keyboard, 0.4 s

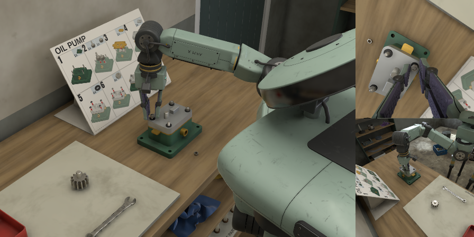R -71 736 1087, 0 100 0, -99 0 13, 19. Base. Camera 848, 1 57 82, 100 -1 0

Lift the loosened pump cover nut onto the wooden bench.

> d1 e48
